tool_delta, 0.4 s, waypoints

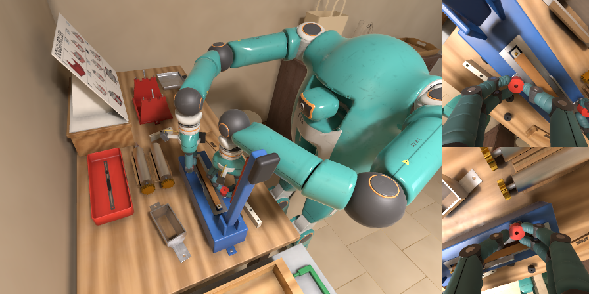R -59 557 518, 0 100 0, -4 0 100, 15, tips 0 -17 145, 12 18 146, -12 14 145. L 53 556 429, 0 100 -1, -93 0 36, 15, tips 0 19 145, 12 -15 146, -12 -11 146. Base. Camera 654, 5 67 74, 100 -7 0

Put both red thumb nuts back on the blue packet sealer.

R502500502500500601486t500520491i500483494m500490496 L502499502499500602485t500480492i500517493m500510496 B500500500
